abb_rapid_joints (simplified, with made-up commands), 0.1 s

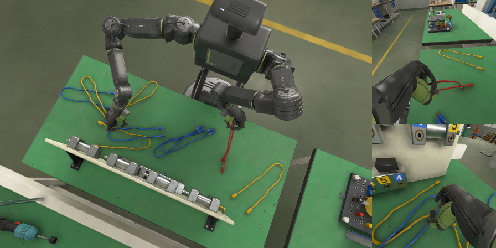R joints 89 72 -103 108 -135 52 -74, 540 -365 910, 29 33 -90, 74 -68 -1, 14, tips 17 27 106, 17 68 107, 6 43 74, -10 41 66, -21 39 59. L joints 131 11 -122 133 -74 93 43, 338 161 1005, 52 10 -85, 29 -95 6, 0, tips 18 -40 107, 19 -54 109, 6 -46 62, -10 -43 55, -22 -42 50. Torso joints 400. Base. Camera 649 54 2110, -22 -9 -97, -40 92 0
T_ROB_R: MoveAbsJ [88.7,72.4,-102.9,107.6,-135.4,52.2,-74.2], v10, fine, tool0;
T_ROB_R: g_MoveTo 13.9;
T_ROB_R: Set_thumb [17.5,26.7,106.4];
T_ROB_R: Set_index [17.2,68.0,107.4];
T_ROB_R: Set_middle [5.9,43.0,73.8];
T_ROB_R: Set_ring [-9.8,40.5,66.2];
T_ROB_R: Set_little [-21.2,39.3,59.3];
T_ROB_L: MoveAbsJ [131.4,10.9,-122.4,133.1,-74.2,92.6,42.7], v10, fine, tool0;
T_ROB_L: g_MoveTo 0.0;
T_ROB_L: Set_thumb [18.0,-39.7,107.4];
T_ROB_L: Set_index [18.6,-54.3,109.3];
T_ROB_L: Set_middle [6.4,-45.5,61.9];
T_ROB_L: Set_ring [-10.4,-43.0,55.4];
T_ROB_L: Set_little [-22.0,-41.8,50.4];
Set_torso [400.0];
Set_base [0.0,0.0,0.0];

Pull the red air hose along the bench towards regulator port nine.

T_ROB_R: MoveAbsJ [88.8,72.4,-102.8,107.6,-135.3,52.3,-74.3], v10, fine, tool0;
T_ROB_R: g_MoveTo 13.8;
T_ROB_R: Set_thumb [17.4,26.9,106.4];
T_ROB_R: Set_index [17.0,68.6,107.3];
T_ROB_R: Set_middle [5.8,43.2,74.0];
T_ROB_R: Set_ring [-9.8,40.6,66.3];
T_ROB_R: Set_little [-21.0,39.3,59.3];
T_ROB_L: MoveAbsJ [123.7,10.7,-122.9,135.8,-79.2,94.2,46.4], v400, fine, tool0;
T_ROB_L: Set_thumb [19.0,-53.2,97.9];
T_ROB_L: Set_index [21.6,-40.8,99.8];
T_ROB_L: Set_middle [6.4,-45.5,61.7];
T_ROB_L: Set_ring [-10.5,-43.1,55.1];
T_ROB_L: Set_little [-21.7,-42.2,50.2];
Set_torso [399.2];
Set_base [-0.1,0.0,0.0];
